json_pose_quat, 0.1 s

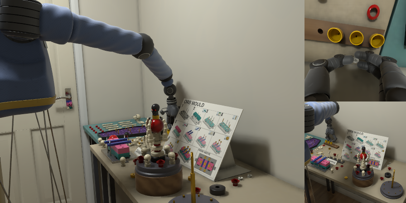R 888 280 17, 10 0 -99, -1 100 0, 4, tips 0 -15 159, 15 7 159, -15 16 161. Base. Camera 53 -1442 505, 37 92 -15, 92 -38 -5
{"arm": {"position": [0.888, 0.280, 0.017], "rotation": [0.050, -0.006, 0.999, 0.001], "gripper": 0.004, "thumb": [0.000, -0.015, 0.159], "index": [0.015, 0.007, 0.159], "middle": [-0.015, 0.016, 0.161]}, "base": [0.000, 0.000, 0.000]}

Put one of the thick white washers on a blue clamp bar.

{"arm": {"position": [0.885, 0.279, 0.040], "rotation": [0.050, -0.015, 0.999, 0.002], "gripper": 0.000, "thumb": [0.000, -0.013, 0.157], "middle": [-0.015, 0.011, 0.159]}}
